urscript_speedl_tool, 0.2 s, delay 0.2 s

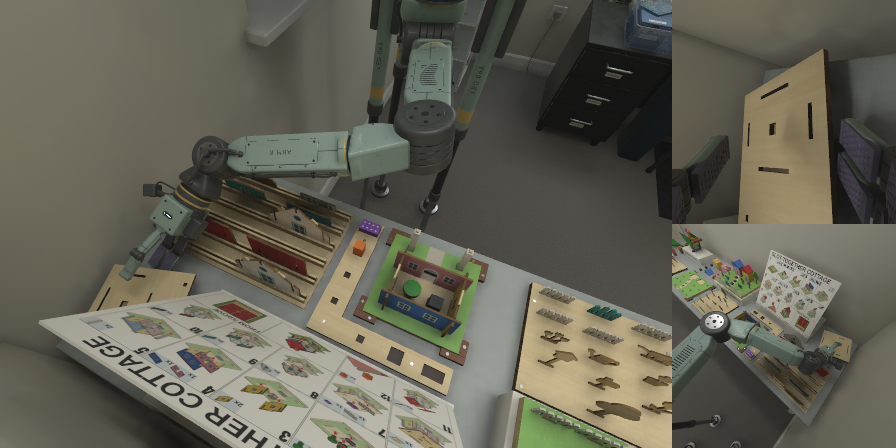R -359 558 276, -59 51 -63, 8 81 58, 80. Base. Camera 621, 0 83 55, 100 1 0

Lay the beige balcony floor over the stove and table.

speedl(in_tool([0.000, -0.003, 0.019, 0.00, 0.00, 0.00]), a=5)
rq_move(85)
set_base([0.000, 0.000, 0.00])
